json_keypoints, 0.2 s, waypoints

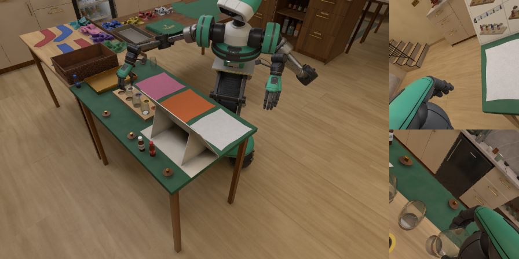R 474 -575 930, -1 0 -100, 92 -38 -1, 46, tips 15 16 124, 24 76 125, 6 76 125, -10 43 56, -22 42 51. L 461 241 993, 0 0 -100, -100 0 0, 96, tips 15 12 123, 21 -106 124, 4 -106 125, -12 -107 122, -28 -104 102. Base. Camera 1596 145 1792, -70 -18 -69, -27 96 2
{"right": {"points": [474.7, -575.3, 1050.4, 443.5, -562.8, 930.6, 504.1, -587.9, 930.2], "thumb": [14.9, 15.7, 124.4], "index": [23.6, 76.2, 125.2], "middle": [6.1, 76.3, 125.1], "ring": [-10.1, 43.2, 55.8], "little": [-21.8, 41.5, 50.6]}, "left": {"points": [461.4, 240.8, 1112.8, 403.4, 240.9, 992.8, 519.4, 240.9, 992.8], "thumb": [15.1, 12.0, 123.1], "index": [21.1, -105.7, 124.2], "middle": [4.0, -106.2, 125.3], "ring": [-12.5, -106.9, 121.5], "little": [-28.1, -104.4, 102.2]}, "base": [0.0, 0.0, 0.000]}

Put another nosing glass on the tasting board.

{"right": {"points": [483.1, -576.6, 1035.3, 459.2, -567.7, 915.2, 506.7, -586.8, 915.3], "thumb": [15.7, 30.2, 122.3], "index": [22.7, 68.8, 124.2], "middle": [6.1, 69.3, 123.3], "ring": [-10.4, 42.6, 56.1], "little": [-21.3, 41.1, 51.4]}, "left": {"points": [461.2, 241.0, 1112.7, 403.1, 241.0, 992.7, 519.1, 241.0, 992.6]}, "base": [-0.1, 0.0, 0.000]}
